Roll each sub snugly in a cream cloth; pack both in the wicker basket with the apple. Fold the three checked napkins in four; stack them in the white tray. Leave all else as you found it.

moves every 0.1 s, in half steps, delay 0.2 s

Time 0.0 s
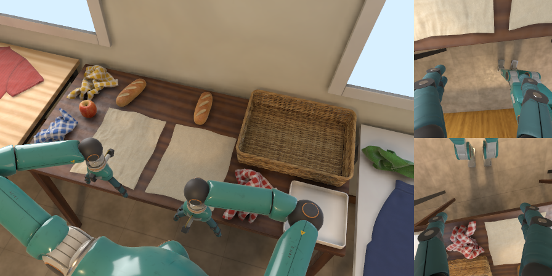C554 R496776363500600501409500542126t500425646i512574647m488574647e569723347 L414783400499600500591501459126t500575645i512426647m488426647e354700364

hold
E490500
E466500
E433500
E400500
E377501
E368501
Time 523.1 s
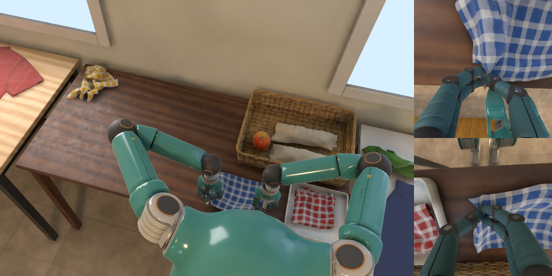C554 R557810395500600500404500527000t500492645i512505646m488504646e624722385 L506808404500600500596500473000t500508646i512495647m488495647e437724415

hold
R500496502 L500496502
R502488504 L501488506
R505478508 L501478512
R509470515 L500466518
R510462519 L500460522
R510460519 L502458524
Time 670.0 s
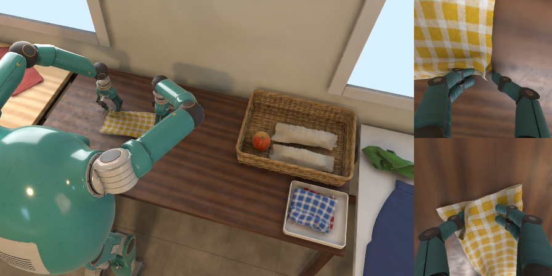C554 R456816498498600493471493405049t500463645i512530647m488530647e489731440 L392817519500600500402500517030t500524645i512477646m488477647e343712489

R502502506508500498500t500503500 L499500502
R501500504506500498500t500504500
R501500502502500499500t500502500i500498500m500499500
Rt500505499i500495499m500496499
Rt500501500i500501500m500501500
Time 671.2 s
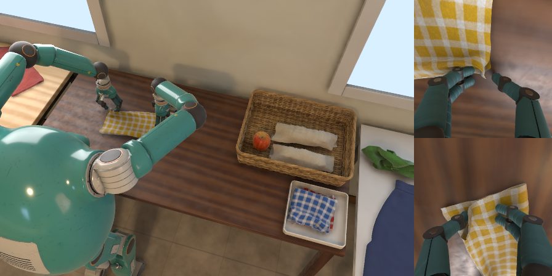C554 R456816499500600500471500404044t500469646i512530647m488530646e490731439 L392817520500600500402500517030t500524645i512477646m488477647e342712489

R502474506e501480504 L502476506
R504468507 L502468508
R504466507 L502464508
R503462510 L505462509
R503464510 L505464509
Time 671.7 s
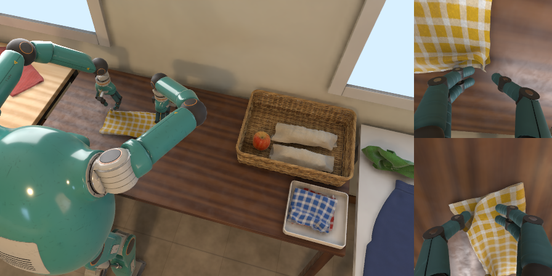C554 R456811501500600500471500404044t500469646i512530647m488530646e491727439 L392812521500600500402500517030t500524645i512477646m488477647e342708489

R502470508 L502470508
R500476506 L500476506
R501486504 L501488502
L501496502
hold
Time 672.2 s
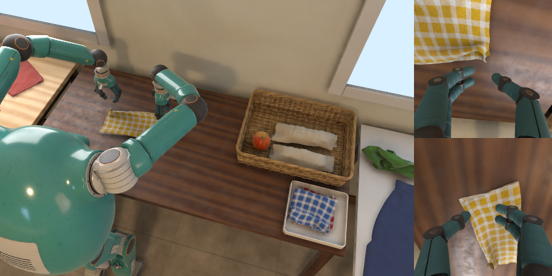C554 R457802503499600500471500404044t500469646i512530647m488530646e491723439 L393803523500600500402500517030t500524645i512477646m488477647e340704488

L500500500
Rt500505499i500496500m500496500 L499500498500502500500t500502500i500498500m500498500
R497500497500504500500t500504499i500498500m500498500 L500498500500508500500
R495498495500508500500t500511497i500492498m500493498 L500498500500516500500
R493496491500512500500t500501500i500499500m500499500 L500496500500526500500
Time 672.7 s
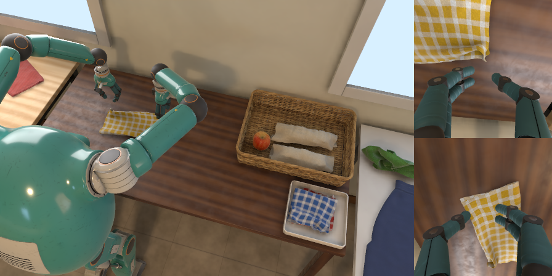C554 R457801503500600500471500404043t500469646i512530647m488529646e491723439 L393802523500600500402500518031t500524645i512477646m488477647e340703488

R491496490500514500500t500508498i500494499m500494499 L499494498500534500500
R488496489500516500500t500498501i500500501m500500501 L499494498500538500500
R487496489500516500500t500504500i500497500m500497500 L498496499500538500500
R487496489500516500500t500496502i500501501m500502501 L498496499500538500500
R486496487500516500500t500497501 L499494498500538500500
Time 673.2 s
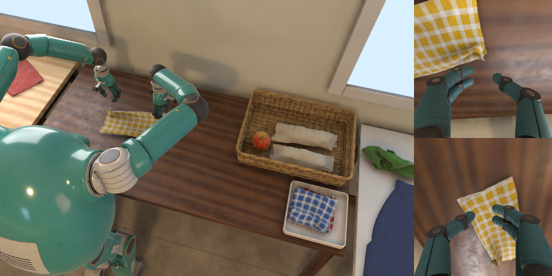C554 R455800501500600500462500408030t500477644i512524646m488524646e492722439 L393800523500600500408500539034t500526645i512475646m488475647e339703489

R486496487500518500500 L499496498500538500500
R484496488500518500500i500501500e499490502 L499496498500538500500
R484498488500516500500 L499496498500538500500
R484498488500516500500 L499496498500538500500
R484498486500516500500 L499498498500538500500
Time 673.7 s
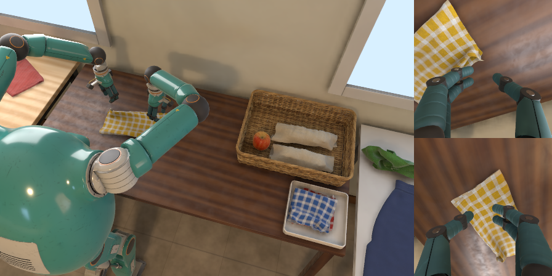C554 R451799497500600500446500416033t500474645i512524647m488525647e493721438 L392799523500600500430500571034t500526645i512475646m488475647e337704489

R482498488500516500500 L499498498500538500500
R482498488500516500500 L499498498500538500500
R482500487500516500500 L499500498500536500500
R480500487500518500500 L499500498498536501500
R479500485498518501500 L499500496498538501500
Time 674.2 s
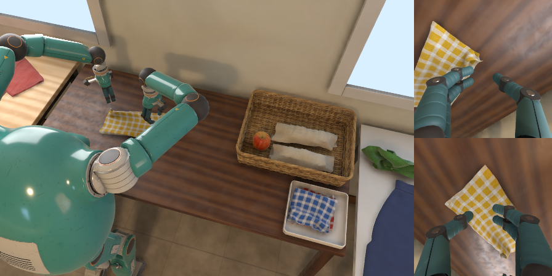C554 R447799494500600500434500425034t500474645i512525647m488525647e492720438 L392798522500600500459500591034t500526645i512475646m488475647e335704489

R477500486498518501500 L499500498500538500500
R477500484500520500500 L501500498502538499500
R475500484500520500500 L503500497500538500500
R475500484500518500500 L501500496500538500500
R473500485500518500500 L501502498500538500500e502498499
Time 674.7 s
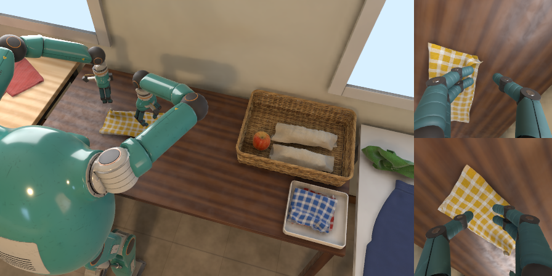C554 R441799490500600500422500437034t500474645i512525647m488525647e492720439 L392798522500600500493500600034t500526645i512475646m488475647e334706490

R473500485500518500500 L501502498500538500500
R473500485500520500500 L503500497500536500500
R471502485500520500500 L501500496500536500500
R469502486500518500500e488496510 L501500496500538500500
R469500486500518500500 L501502496500538500500
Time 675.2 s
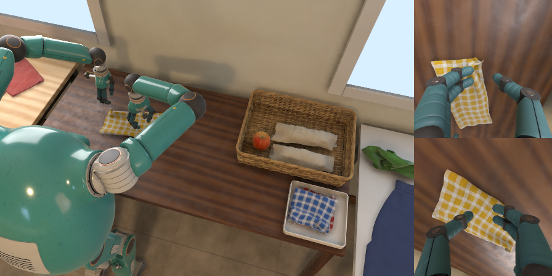C554 R435799486500600500413500450034t500474645i512525647m488525647e490721441 L393799521500600500525500597034t500526645i512475646m488475647e334706490

R472500489500518500500 L503502495500538500500
R472502489500518500500 L503502495500538500500
R470502490500518500500 L503500495500538500500
R471500492500518500500 L500500494500538500500
R469502492500516500500 L500500494500536500500
